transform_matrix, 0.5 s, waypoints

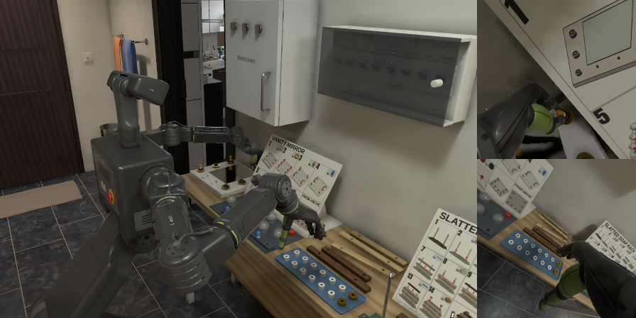R 322 -443 207, -1 0 -100, 100 -1 -1, 96, tips 15 -12 123, 21 106 124, 4 106 125, -13 107 122, -28 104 102. L 688 240 69, 2 1 -100, -100 0 -2, 2, tips 16 -34 124, 16 -57 126, 6 -45 63, -10 -42 57, -22 -42 51. Base. Camera -329 -1118 831, 51 77 -38, 83 -56 0
right matrix: 0.008 1.000 -0.012 0.322 1.000 -0.008 0.004 -0.443 0.004 -0.012 -1.000 0.207; gripper: 0.096; thumb: 0.015 -0.012 0.123; index: 0.021 0.106 0.124; middle: 0.004 0.106 0.125; ring: -0.013 0.107 0.122; little: -0.028 0.104 0.102
left matrix: 0.001 -1.000 0.016 0.688 -1.000 -0.001 0.007 0.240 -0.007 -0.016 -1.000 0.069; gripper: 0.002; thumb: 0.016 -0.034 0.124; index: 0.016 -0.057 0.126; middle: 0.006 -0.045 0.063; ring: -0.010 -0.042 0.057; little: -0.022 -0.042 0.051
base: 0.000 0.000 0.000

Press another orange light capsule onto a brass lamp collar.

right matrix: 0.000 1.000 -0.002 0.321 1.000 0.000 -0.001 -0.443 -0.001 -0.002 -1.000 0.207
left matrix: 0.001 -1.000 0.016 0.687 -1.000 0.000 0.007 0.239 -0.007 -0.016 -1.000 0.061; gripper: 0.000; thumb: 0.016 -0.039 0.123; index: 0.017 -0.052 0.125; middle: 0.006 -0.045 0.066; ring: -0.010 -0.041 0.059; little: -0.021 -0.041 0.054
